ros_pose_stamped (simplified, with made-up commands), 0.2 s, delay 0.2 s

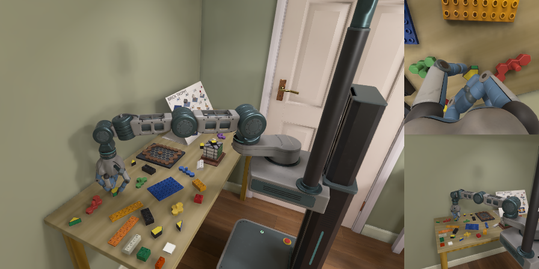R 659 394 31, 0 0 -100, 92 40 0, 34, tips 0 -27 158, -23 0 97, 0 26 158, 14 0 131. Base. Camera 29 944 701, 35 -81 -47, -91 -42 4
pose: {position: {x: 0.6587, y: 0.3936, z: 0.0314}, orientation: {x: -0.547, y: -0.837, z: -0.001, w: 0.001}}
gripper: {position: 0.0340}
thumb: {thumb_x: 0.0000, thumb_y: -0.0268, thumb_z: 0.1576}
index: {index_x: -0.0227, index_y: 0.0000, index_z: 0.0974}
middle: {middle_x: 0.0000, middle_y: 0.0262, middle_z: 0.1578}
ring: {ring_x: 0.0139, ring_y: 0.0000, ring_z: 0.1314}
base: {forward: 0.0000, left: 0.0000, turn_left: 0.000}

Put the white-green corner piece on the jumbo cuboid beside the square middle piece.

pose: {position: {x: 0.6598, y: 0.3937, z: 0.0239}, orientation: {x: -0.547, y: -0.837, z: -0.002, w: 0.001}}
gripper: {position: 0.0341}
thumb: {thumb_x: 0.0000, thumb_y: -0.0274, thumb_z: 0.1581}
index: {index_x: -0.0234, index_y: 0.0000, index_z: 0.0984}
middle: {middle_x: 0.0000, middle_y: 0.0261, middle_z: 0.1578}
ring: {ring_x: 0.0166, ring_y: 0.0000, ring_z: 0.1288}
base: {forward: 0.0001, left: 0.0000, turn_left: 0.000}
